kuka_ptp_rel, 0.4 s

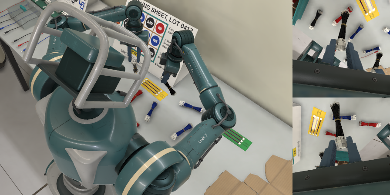R joints 77 -3 -68 75 -97 100 124, 426 113 232, -17 19 -97, -75 -66 0, 24. L joints 69 60 -59 105 98 -106 -92, 404 273 232, -19 -17 -97, 66 -75 0, 24. Torso joints 414. Base. Camera -171 -443 1132, 41 46 -78, 74 -67 0

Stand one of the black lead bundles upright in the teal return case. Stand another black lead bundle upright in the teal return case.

R: PTP_REL {A1 -0.03, A2 0.08, A3 0.02, A4 0.00, A5 0.02, A6 -0.01, A7 -0.08}
R: GRIP(13.8)
L: PTP_REL {A1 0.05, A2 -0.14, A3 -0.04, A4 -0.08, A5 -0.04, A6 -0.05, A7 0.06}
L: GRIP(13.8)
SET_base({forward -32.5, left 46.9, turn_left -3.17})
